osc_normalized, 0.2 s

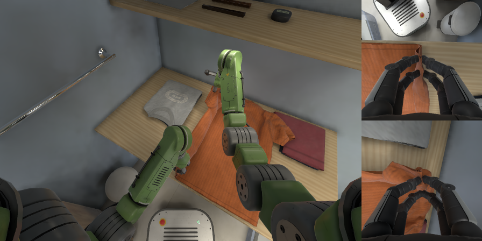R 734 -210 179, 41 -7 -91, 85 -33 41, 0, tips 17 -7 147, 18 8 149, -18 5 148, -18 -4 148. L 334 12 87, 1 1 -100, 51 86 1, 0, tips 18 3 147, 18 -12 148, -18 -9 148, -18 7 148. Base. Head 0 54. Camera 106 -1 754, 58 0 -81, 0 -100 0

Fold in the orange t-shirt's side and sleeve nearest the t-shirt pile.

[-0.025, -0.039, -0.001, 0.000, 0.016, -0.013, 1.00, 0.000, 0.000, 0.000, 0.000, 0.000, 0.000, 0.000, 0.000, 0.000, 0.000, 0.000, 0.000, -0.014, -0.020, 0.005, 0.000, 0.000, 0.000, 0.99, 0.000, 0.000, 0.000, 0.000, 0.000, 0.000, 0.000, 0.000, 0.000, 0.000, 0.000, 0.000, 0.000, 0.000, 0.000, 0.000, 0.000]
